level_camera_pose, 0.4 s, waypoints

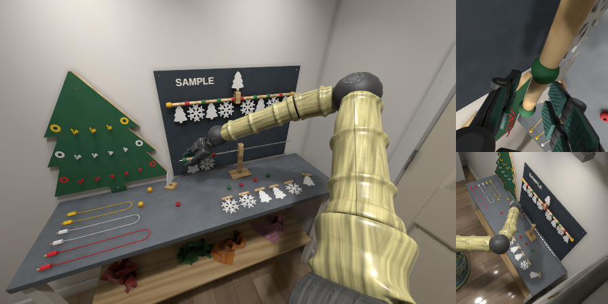R -193 484 745, -66 70 29, 26 57 -78, 40. Base. Head -41 31. Camera 653, 0 51 86, 100 0 0
R452621436434570529526557422040 B500500500 E500500

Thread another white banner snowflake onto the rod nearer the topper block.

R454616431436572528527555421040
